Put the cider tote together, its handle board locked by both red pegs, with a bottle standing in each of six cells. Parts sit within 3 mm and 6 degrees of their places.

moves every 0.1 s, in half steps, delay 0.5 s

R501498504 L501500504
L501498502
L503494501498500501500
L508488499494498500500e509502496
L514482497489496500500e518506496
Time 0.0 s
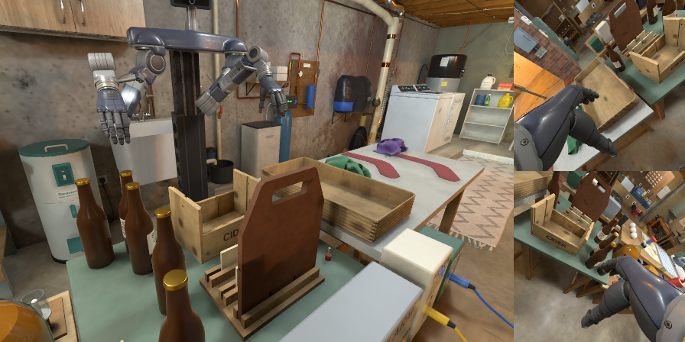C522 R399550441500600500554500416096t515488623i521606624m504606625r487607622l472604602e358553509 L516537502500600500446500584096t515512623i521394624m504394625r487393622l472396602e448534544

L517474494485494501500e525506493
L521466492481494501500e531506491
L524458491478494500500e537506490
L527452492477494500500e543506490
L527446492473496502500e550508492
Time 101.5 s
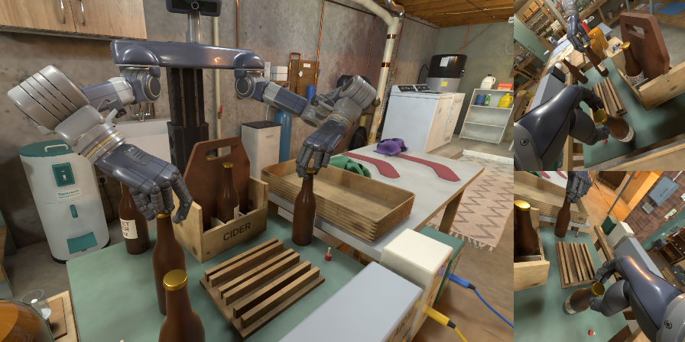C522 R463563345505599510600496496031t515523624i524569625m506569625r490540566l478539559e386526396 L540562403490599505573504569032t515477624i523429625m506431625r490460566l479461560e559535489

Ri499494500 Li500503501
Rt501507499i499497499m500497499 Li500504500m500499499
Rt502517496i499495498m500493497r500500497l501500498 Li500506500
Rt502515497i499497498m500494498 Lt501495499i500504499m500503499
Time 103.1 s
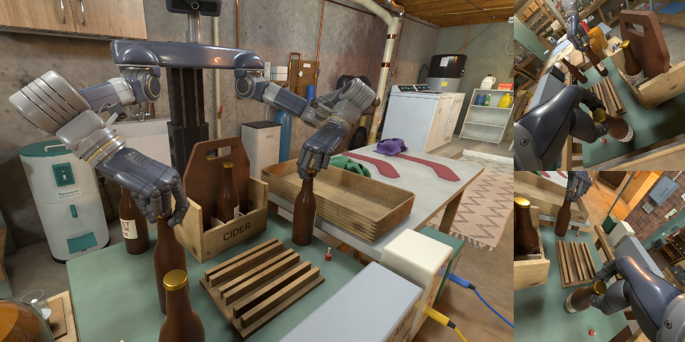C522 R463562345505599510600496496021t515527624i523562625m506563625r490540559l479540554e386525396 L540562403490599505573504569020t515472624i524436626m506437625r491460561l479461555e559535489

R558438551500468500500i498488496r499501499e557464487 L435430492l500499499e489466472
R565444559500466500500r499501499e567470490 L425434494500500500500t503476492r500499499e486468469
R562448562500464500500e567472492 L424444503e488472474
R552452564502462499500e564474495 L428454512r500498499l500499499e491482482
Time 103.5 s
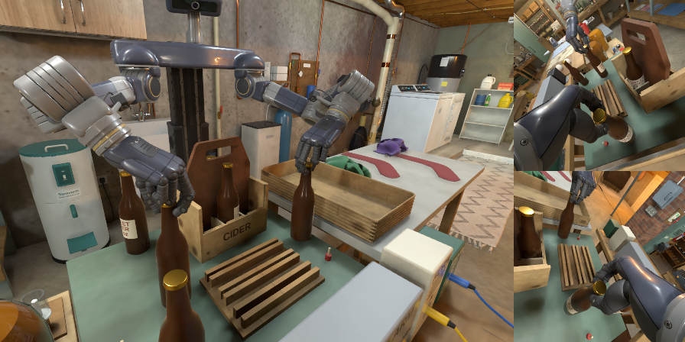C522 R467555348504599510600496503020t514527624i524561625m506563625r490541557l478541552e390521395 L536555402490599505573504569020t515472624i524436626m506437625r490459558l479460553e559531487

R535458566500462500500e551478498 L432468523e495496491
R520464570500462500500e534486500 L437480532e499500498
R496474570500466500500e511498500 L446492539e502510506
R479486570500470500500e487508500 L457500544e507514514
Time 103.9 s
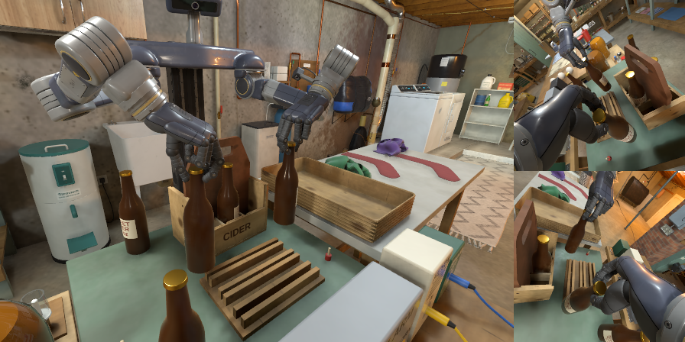C522 R482542361500599511595496530020t514527624i524561625m507563626r490542556l478542551e402514392 L519540400490599505573504568020t515472624i524437625m506438625r490459556l478459552e557524481

R464498565502476499500t504526491m499486494r500501500e470516500 L465504539e507512514
R459504560502482499500e460518500 L471504532
R461506549500490500500 L481502524
R465508539 L489500517
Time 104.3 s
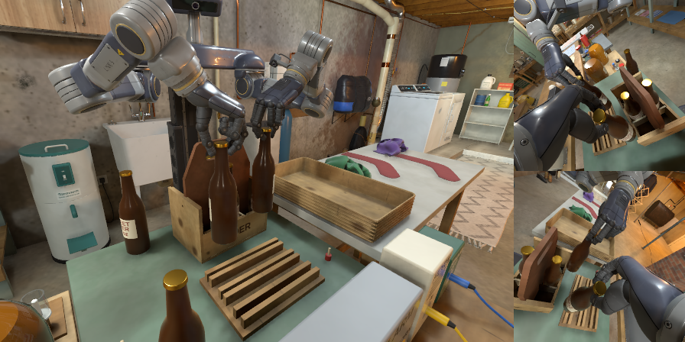C522 R487535373498599511584496553020t514527624i524561625m507563626r490542556l478542551e408511392 L507536405490599505573504568020t515472624i524437625m506438625r490457556l478458551e557524481

R476506526500498500500 L495496508
R485502518 L498496505
hold
hold
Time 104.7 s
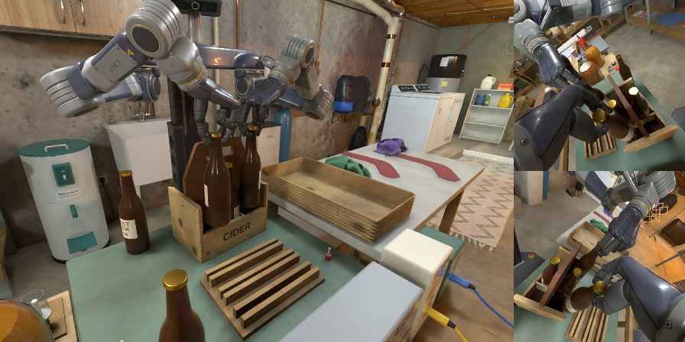C522 R479536386497599510574496567020t514527624i524561625m506563626r490543556l478542551e399515393 L500537412490599505573504569020t515472624i524437625m506438625r490457556l478458551e558527484

hold
R500496504
hold
hold
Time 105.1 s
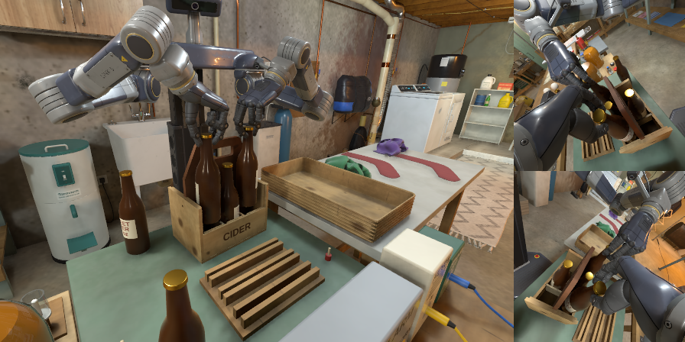C522 R475538391496599510574496568020t514527624i524561625m506563626r490543556l478542551e395517393 L499538413490599505573504569020t515472624i524437625m506438625r490457556l478458551e558527484

R497498503 L500496504
R493500505 L499500509
R491504505 L500504511
R489508506 L500508511499500498500
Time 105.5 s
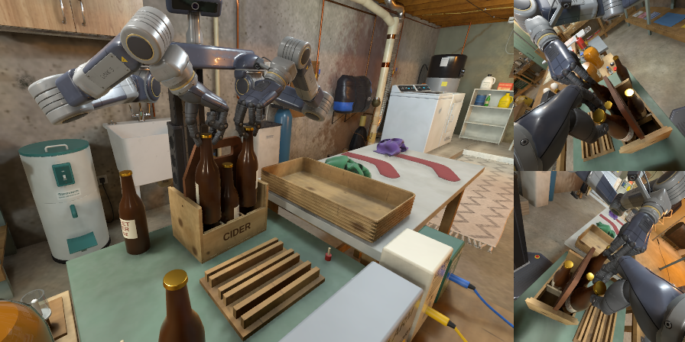C522 R475538391496599510574496568020t514527624i524561625m506563626r490543556l478542551e395517393 L499538413490599505573504569020t515472624i524437625m506438625r490457556l478458551e558527484

R489514504 L500514513
R491518504497500499500 L500518513
R493518505 L501518508
R495514504e493506503 L498516507
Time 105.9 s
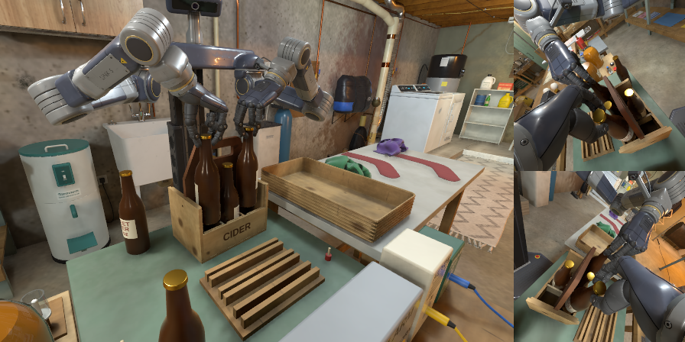C522 R474539391496599510574496568020t514527624i524561625m506563626r490543556l478542551e394518394 L499538414490599505573504568020t515472624i524437625m506438625r490457556l478458551e559528485

R497510503e496502501 L500512506
R498506505e498502501 L500508504
R500502504
hold
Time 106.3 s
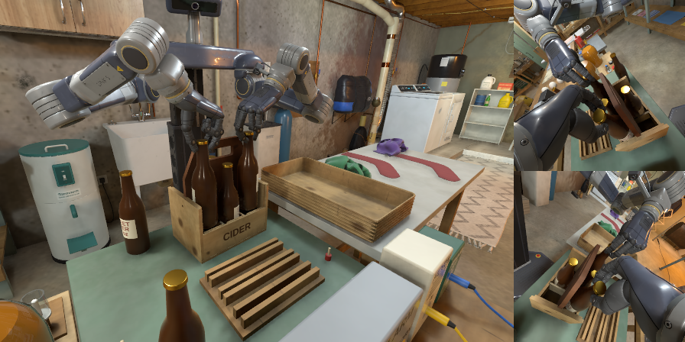C522 R472543391497600509573496568020t514527624i524561625m506563626r490543556l478542551e391522394 L499543416491599505573503569020t515472624i524437625m506438625r490457556l478458551e559531487

hold
hold
R506516504 L497516499
R511538507 L495538493e495518504
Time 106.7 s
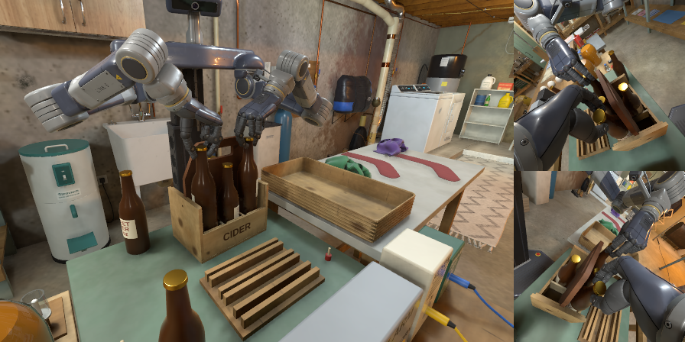C522 R471546391497600509573496568020t514527624i524561625m506563626r490543556l478542551e390522395 L499546416491599505573503568020t515472624i524437625m506438625r490457556l478458551e559533488

R515548507 L494548489e493524503
R515544507 L496546489e493524503
R511534507 L495536493497500499500e494520502
R505522507 L497522497e496512501
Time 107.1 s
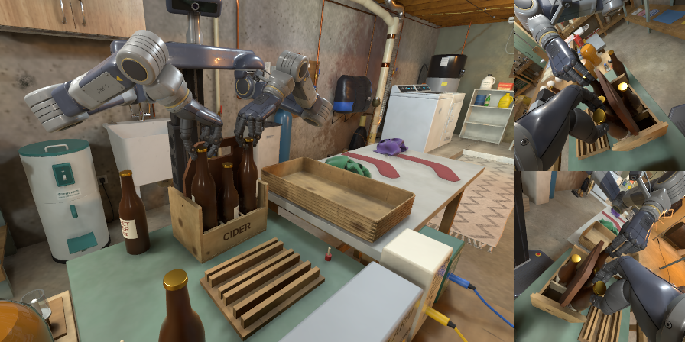C522 R472548391497600509574496568020t514527624i524561625m506563626r490543556l478542551e391523395 L499548416491599505573503568020t515472624i524437625m506438625r490457556l478458551e559534488

R502512506t504525492m499485493 L496514501
R499506503 L499506503
R494506500 L503504507
R490506497 L504504511
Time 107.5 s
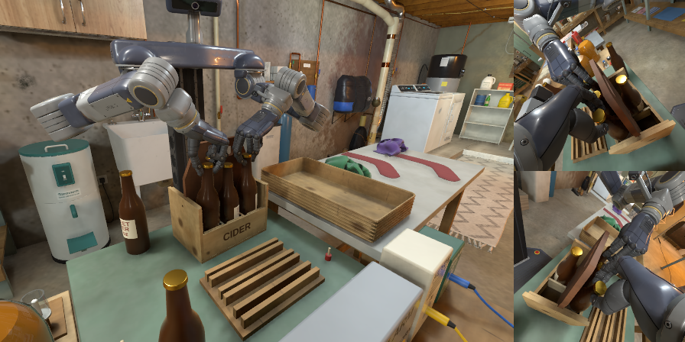C522 R475558392497600509573496568020t514527624i525561625m506563626r490543556l478542551e392529395 L498558413491600504573503569020t515472624i524437625m506438625r490457556l478458551e557539489

R488506496 L507504512
R487504494 L507504512501500502500
R490504497 L504504509
L502502506
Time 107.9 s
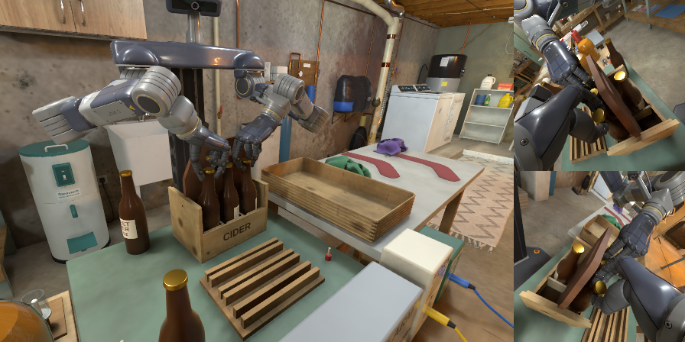C522 R475560392497600509573496568020t515527624i525561625m506562626r490543556l478542551e391530396 L498560413492600504573504568020t515472624i524437625m506438625r490457556l478458551e557540489

hold
hold
R500508500t502519494i498491497m500490495 L499508503t503481494i498509497m499509496
R500510500t500507499i499497499m500496499 Lt501494499i499503499m500503499
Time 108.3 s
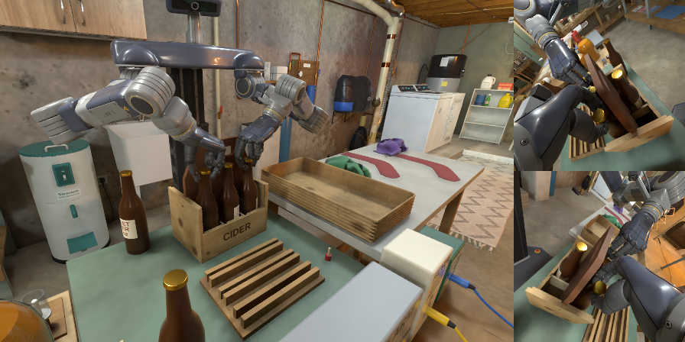C522 R473560391497600509573496568020t516527624i525561625m506562625r490543556l478542551e390530396 L499561415491600503573504569020t515472624i524437625m506438625r490457556l478458551e558541492

Rt500499500i500501500m500501500 L501508504t500501500i500499500m500499500
Rt500498500i500502500m500502500 Lt500502500i500498500m501498500
Rt500497500i500503500m500504500 Lt500503500i500497500m500497500
Rt500496500i500504500m500504500 Lt500504500i500496500m500496500
Rt499490500i500514500m500512500r500498503l500498504 Lt500510500i500489500m500488500r500502504l500502504
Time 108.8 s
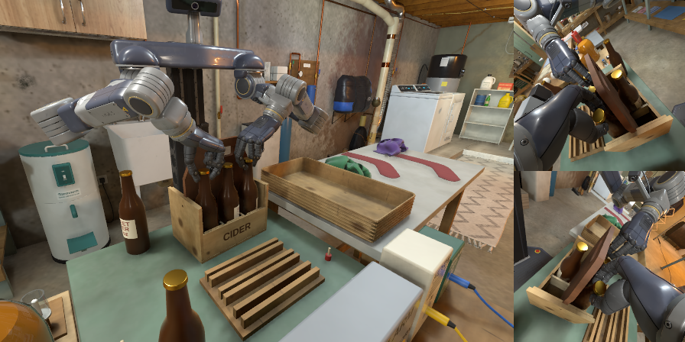C522 R473561391497600509573496568020t516527624i525561625m506562625r490543556l478542551e390531396 L499561415491600503573505568020t515472624i524437625m506438624r490457556l478458551e558542492

Rt499493500i500515499r500499503l500499503 Lt500508500i500491500l500501503
Rt499496500i499509500r500498507l501498506 Lt500505500r500502507l501502506
Ri499502500r500500504 Lr500500504
R499484503t500501500i499498500r500500504l500500503 L499484503r500500503l500500503
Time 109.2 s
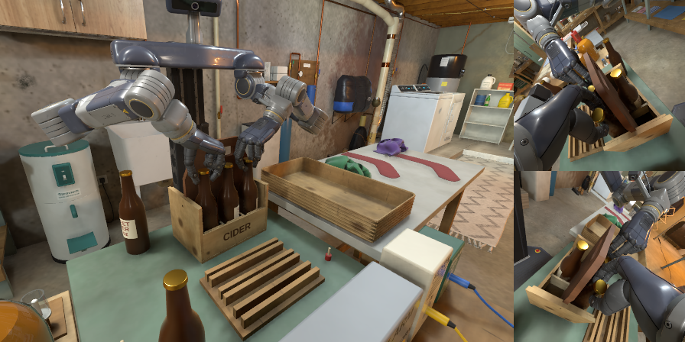C522 R473562391497600509573496568026t516524624i525565625m506565625r490543556l478542551e390531396 L499562415491600504573504568026t515475624i524433625m506435625r490457556l478458551e558542492

R499456503r500500502l500500502 L499458503r500500502l500500502
R499428503i500499500r500500502e507460491 L501432504500496500500r500500502l500500502
R497408499l501499502e509448490 L504414505502492499500
R487418482493500494500r500500501l501500501e498456494 L512416515503484501500r500500502
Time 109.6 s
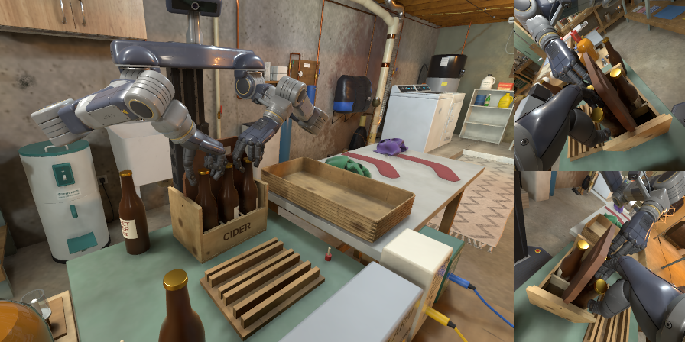C522 R472562391497600509573496568046t515516624i524578625m506576625r490541561l478540555e390531396 L499562415491600504573504568044t514483624i524424625m507424625r490459561l478460555e558542492

R465454453484500485500r500499501l501500501e470478505 L528434530503474503500l501500501
R442486447477500479500 L543456541503466503500r500501501
R425502466474500476500r500499501 L549474546503466501500e529488560
R414508492474500476500 L552486547503466501500
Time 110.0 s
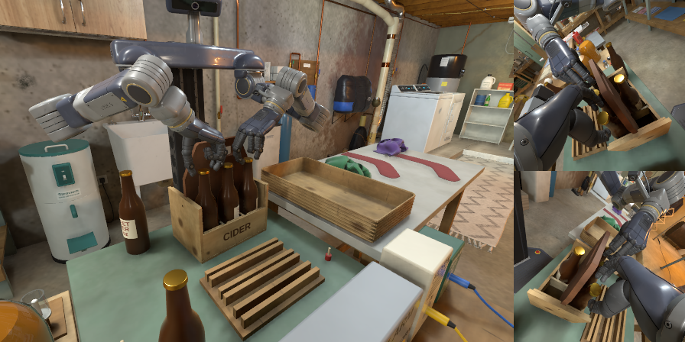C522 R472551391497600509574496568044t515517624i524576625m506576625r490541564l478539558e391523395 L499551415491600504571504570045t515483624i524424625m507423625r490459564l478461558e559534489

R404512517474500476500 L552488549503466503500
R399514532474500478500e402564582 L553488551503466503500
R399516538474500478500e412564595 L554488548505466502500
R401520539477500479500e432570603 L554488546505468502500
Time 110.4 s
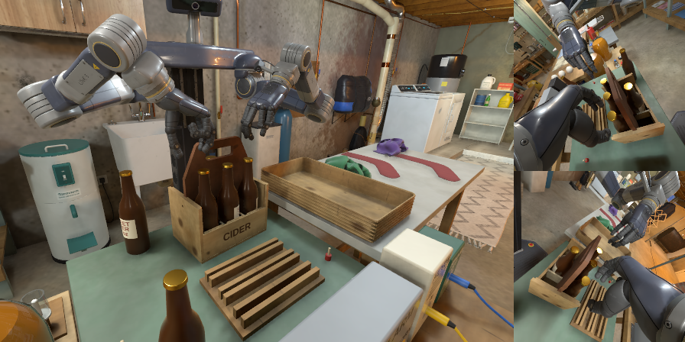C522 R464542381509599496573496568044t515517624i524576625m506576625r490541565l479539559e379524399 L507538422488599504555503583045t515483624i524424625m507423625r490459566l479461559e565529498

R407526537480500480500e451576608 L552488547503468503500
R430536529484498485500e475568593 L545490541503472501500
R463544516491498493500e497550559 L535494532503478501500
R488538507 L522496519503486501500
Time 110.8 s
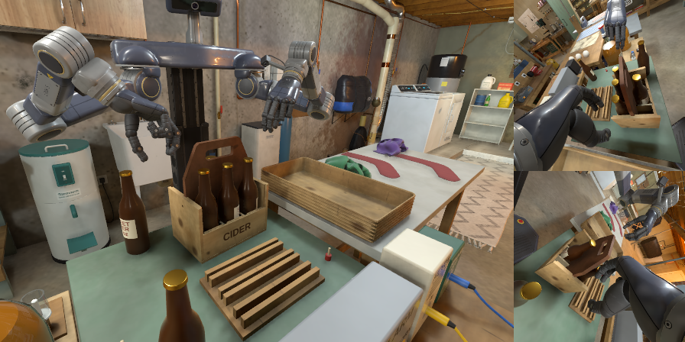C522 R443545384527593476572496569044t515517624i524576625m506576625r490540566l479539559e357538417 L518536432486599502531502595045t515483624i524424625m507423625r490460566l479461559e568530512

R498520501
hold
hold
hold
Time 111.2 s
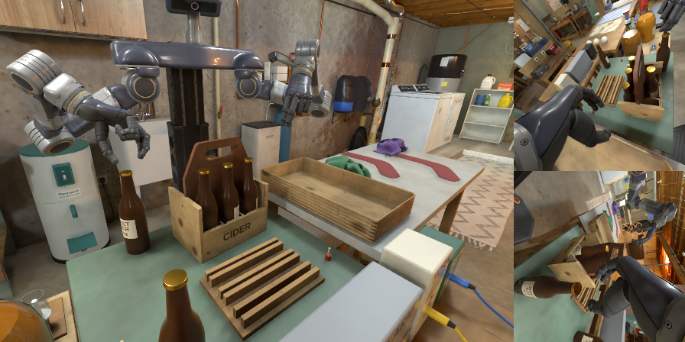C522 R426551390540584463572496570044t515517624i524576625m506576625r490540566l479539559e351553437 L528533441484599501509500600045t515483624i524424625m507423625r490460566l479461559e569530523

hold
hold
hold
hold
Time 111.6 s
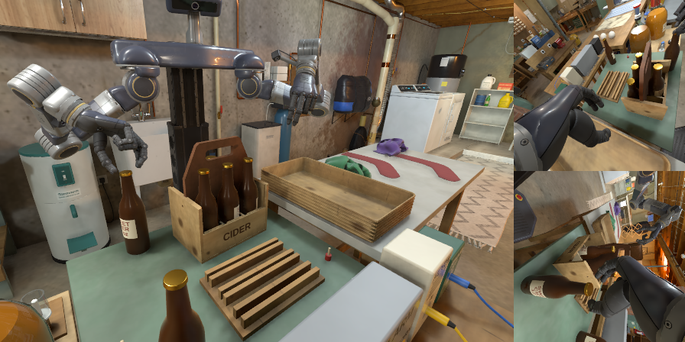C522 R426555390540584463571497570044t515517624i524576625m506576625r490540566l479539559e351554438 L531533443483599501504499600045t515483624i524424625m507423625r490460566l479461559e569529524

R496514501t500504500i500496500m500496500
R494530500t500505500i500495500m500495500
R496534501t500505500i500495500m500495500
R499528503t500504500i500495500m500495500
R499516503t500504500i500495500m500495500
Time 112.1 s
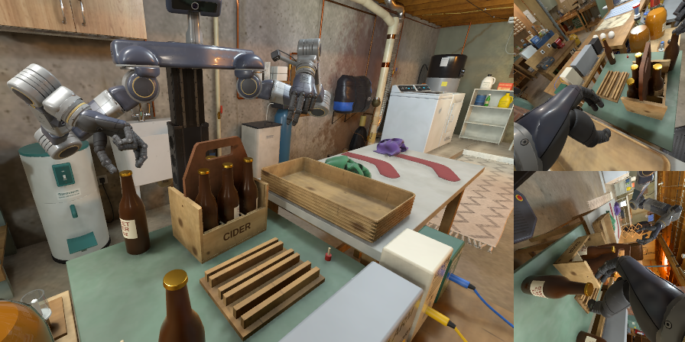C522 R425555390540584463571497570044t515517624i524576625m506576625r490540566l479539559e351554438 L530533443483599501505499600045t515483624i524424625m507423625r490460566l479461559e569529524

Rt500504500i500495500m500495500
Rt500504500i500495500m500495500
Rt500504500i500495500m500495500
Rt500502500i500497500m500495500
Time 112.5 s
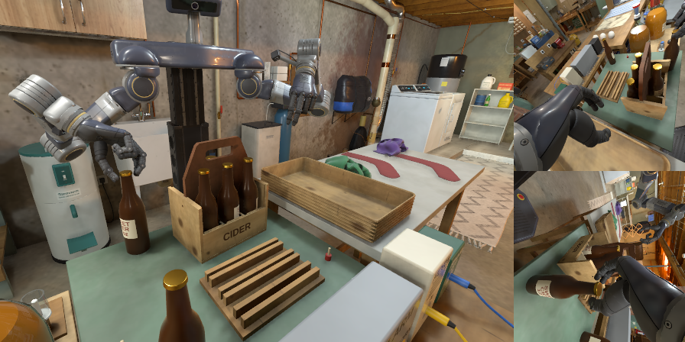C522 R425562390540584463571496570033t515522624i524571625m506571625r490540566l479539559e353558441 L530533443483599501505499600045t515483624i524424625m507423625r490460566l479461559e569529524

Rt499500500i500500499m500497500
Rt500510497i499495498m500496498r500500499l500500499
Rt502521494i498490497m499493496r500500497l500500497
Rm499492496
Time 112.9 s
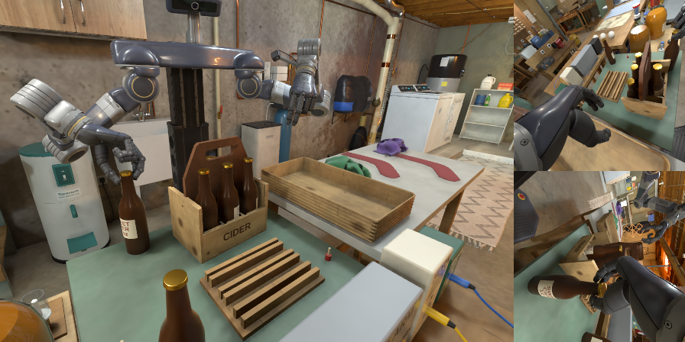C522 R425562390540584463571496570024t515526625i524566626m506565625r490540566l479539559e353559441 L530533443483599501505499600045t515483624i524424625m507423625r490460566l479461559e569529524

Rt501518495r500500497
R500494504r500500497l501501498
R500486506i499489497l501501498
R504476516t501519494m500491496r500500497l501501498e492488496
R508468531t502522493i498488496m500490496r500501497l500500498e490488502
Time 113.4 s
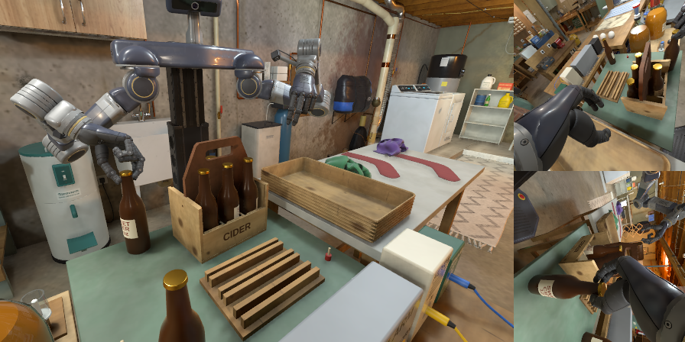C522 R425562390540584463571497570021t515528624i524565625m506563625r490540563l479539557e353559441 L530533443483599501505499600045t515483624i524424625m507423625r490460566l479461559e569529524

R513460551t502525491i498487495m500489495l500500498e491492505
R517458568502502499500r500501497l500500498e491494510
R525462583i498487496l500501498e492498512
R531468595503500501500r500501498e493500511
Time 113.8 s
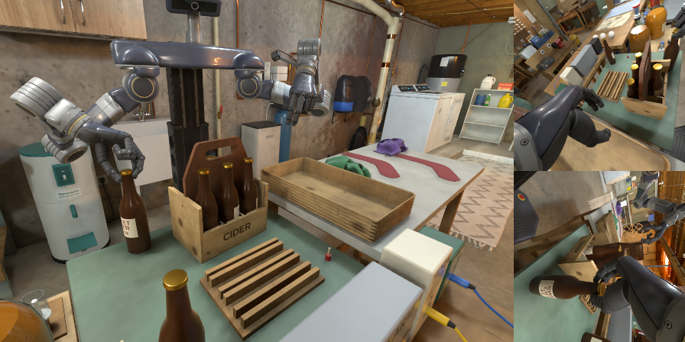C522 R425560391540584463572497570021t515528624i524565625m506563625r490540561l479540555e352558441 L530533442483599502505499600045t515483624i524424625m507423625r490460566l479461559e569529524

R539472599e495494504
R547472596e496486489
R556470586503500501500t501524492i498486496r499501499l500501499e496470456
R566466578e503446422
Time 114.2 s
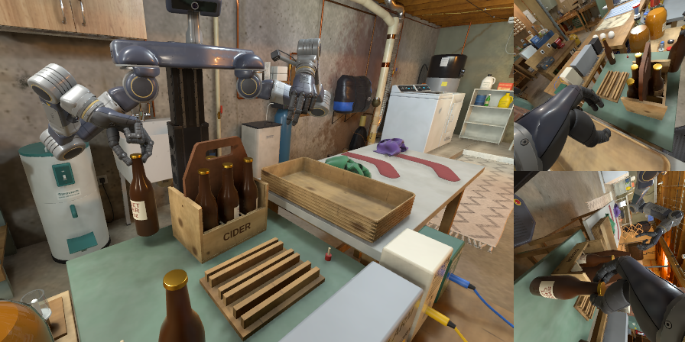C522 R430552407539584463572496569020t516529624i524565625m506563625r490541557l478541552e350557443 L530533443483599501505499600045t515483624i524424625m507423625r490460566l479461559e569529524

R575462568e518422393
R583460561502498499500e541398371
R587462551e564388369
R588464535502500499500e585390385
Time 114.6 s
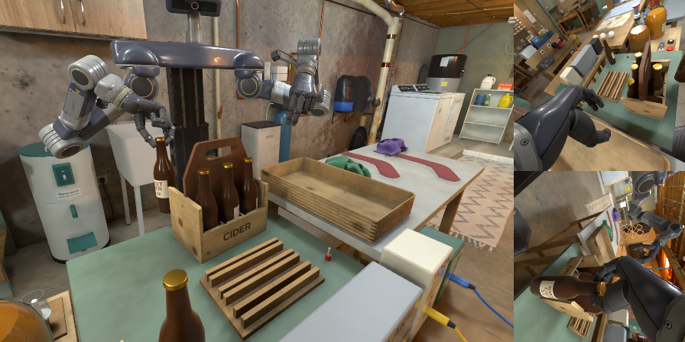C522 R439547425538585464572497569020t516529624i524565625m506563625r490542556l478541551e349553440 L530533443483599501505499600045t515483624i524424625m507423625r490460566l479461559e569529524

R585472517e593412412
R579480500e584436441
R568488483e565466463
R558496467499500498500e549490477
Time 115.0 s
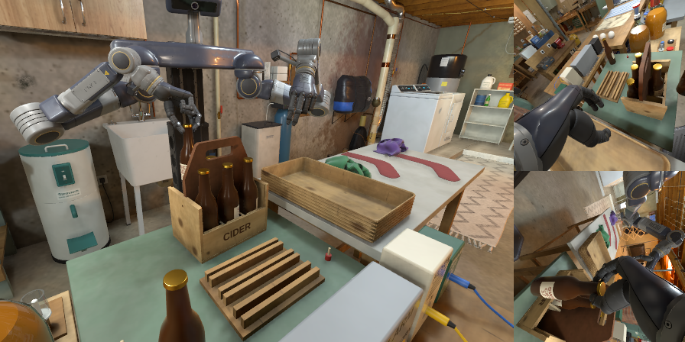C522 R457539438537586466572497570020t516529624i524565626m506563625r490542556l478542551e358531414 L530533442483599501505499600045t515483624i524424625m507423625r490460566l479461559e569529524

R548502463e535502485
R536504465e522506492
R524504474
R515500484
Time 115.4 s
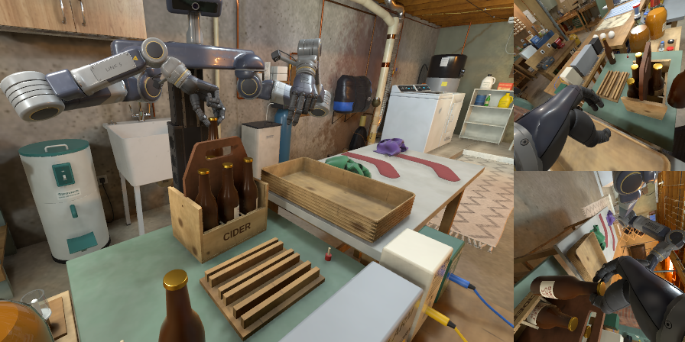C522 R474536439537587466572496569020t516529624i524565626m506563625r490542556l478542551e376516399 L531533443483599501505499600045t515483624i524424625m507423625r490460566l479461559e569530524

R507498491
hold
hold
R499496503
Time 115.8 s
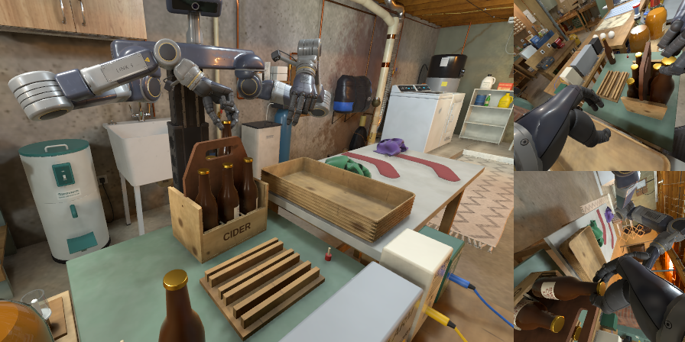C522 R483538432537587467572496570020t516529624i524565626m506563625r490542556l478542551e381517397 L531533443483599501505499600045t515483624i524424625m507423625r490460566l479461559e569529524

hold
hold
hold
R499498503
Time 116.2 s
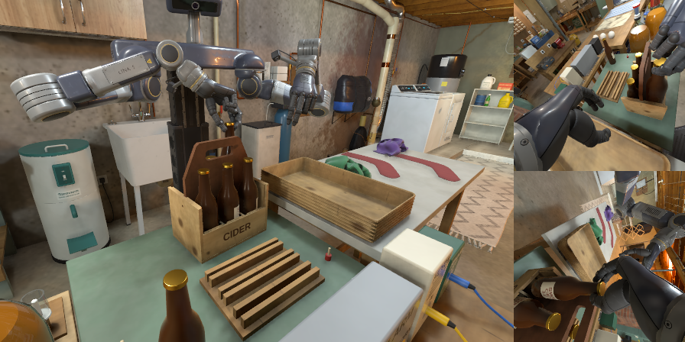C522 R484538431537587466572496570020t516529624i524565626m506563625r490542556l478542551e382518397 L531533443483599501505499600045t515483624i524424625m507423625r490460566l479461559e569529524

R501500502
R503504501502500499500
R504510499503500501500
R504514499
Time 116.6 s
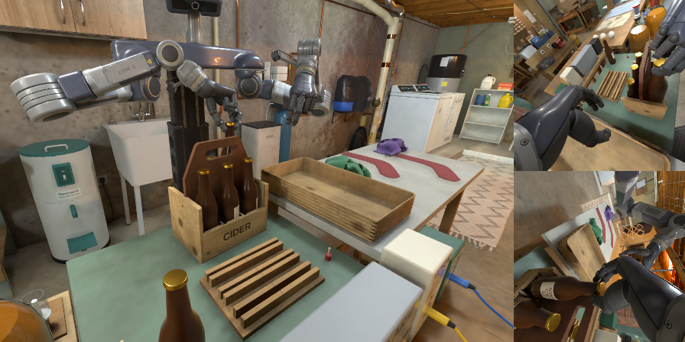C522 R484538431537587466572496570020t516529624i524565626m506563625r490542556l478542551e382517397 L531533443483599501505499600045t515483624i524424625m507423625r490460566l479461559e569529524

R504518500
R503518503
R499514503502500499500
R499510503
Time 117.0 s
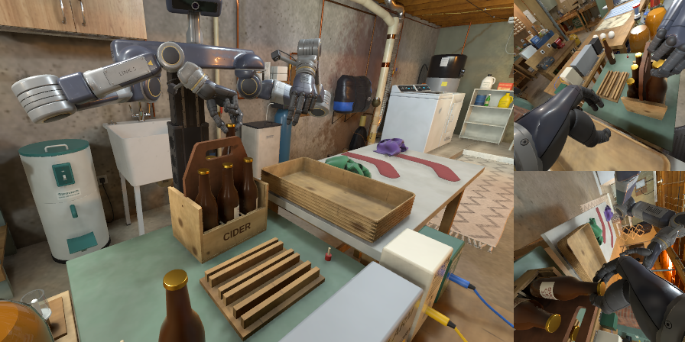C522 R485540430537587467572496569020t516529624i524565626m506563625r490542556l478542551e383519397 L531533443483599501505499600045t515483624i524424625m507423625r490460566l479461559e569529524

R499508503
hold
hold
hold
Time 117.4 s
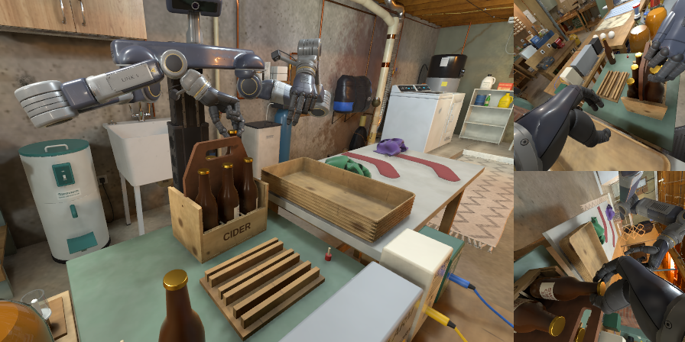C522 R486545430537587468572495569020t515529624i524564626m506563625r490542556l478542551e383522397 L531533443483599501505499600045t515483624i524424625m507423625r490460566l479461559e569529524

R491516499e488508507
R486538497e477524513
R483548496e472532517
R484546497
R487536499
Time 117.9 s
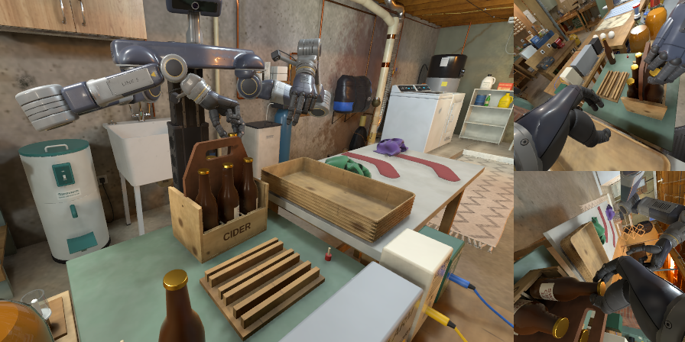C522 R486546430537587468572495569020t515529624i524564626m506563625r490542556l478542551e383523397 L531533443483599501505499600045t515483624i524424625m507423625r490460566l479461559e569529524

R490526502
R494516502
R498510501t500524491i497485495m500490496r500501500
R501506504
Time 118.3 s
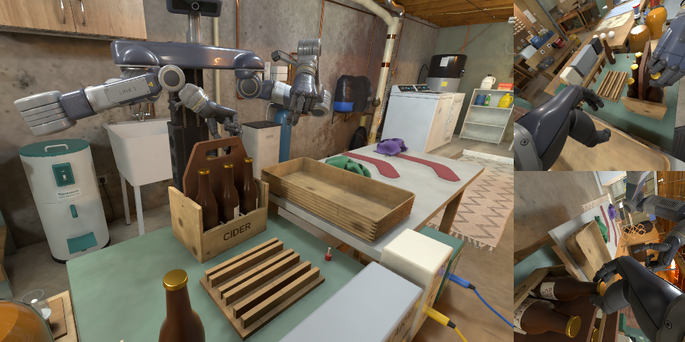C522 R484555429537587468572495569020t516528624i524564626m506563625r490542556l478542551e377529400 L531533443483599501505499600045t515483624i524424625m507423625r490460566l479461559e569529524

R507506506
R511506507
R510504505
R505504502
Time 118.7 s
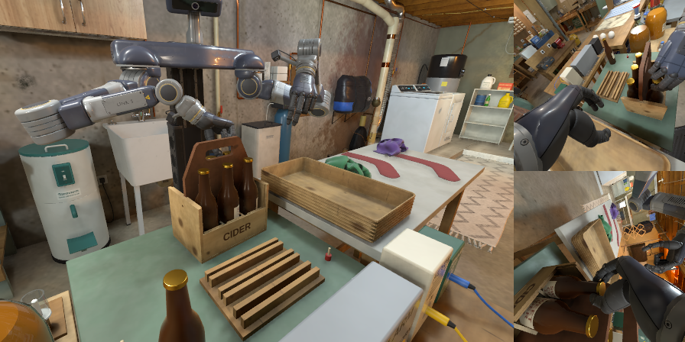C522 R483560429537587468572495570020t516528624i524564626m506563625r490542556l478542551e375533402 L531533443483599501505499600045t515483624i524424625m507423625r490460566l479461559e569529524

hold
hold
hold
R498506501t502518495i499490497m499492497
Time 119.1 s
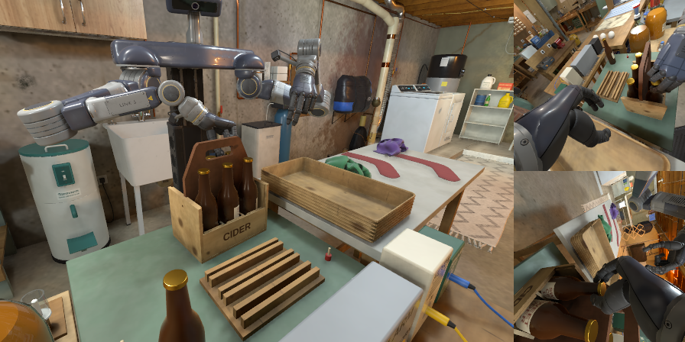C522 R485560430537587468572495569020t514528624i523564625m507563625r490543556l478542551e378533401 L531533443483599501505499600045t515483624i524424625m507423625r490460566l479461559e569530524

R498508501t501506499i500496499m500497499
Rt500499500i500501500m500501500
Rt500498500i500502500m501502500
Rt500497500i499504500m500504500
Rt501496500i500504500m500504500
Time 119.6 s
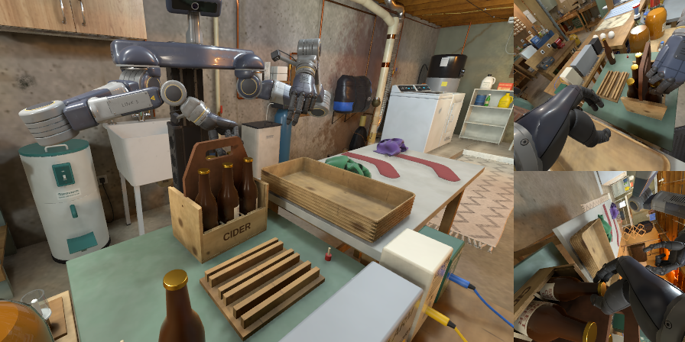C522 R485560430537587468572495569020t514528624i524564625m507563625r490543556l478542551e379533401 L530533443483599501505499600045t515483624i524424625m507423625r490460566l479461559e569529524

R499500503t501490500i500511500m500511500r500498504l500498503
Rt501492500i500509500r500499504l500499504
Rt501495500i500506500m500507500r500498507l500499504
Rr500500504
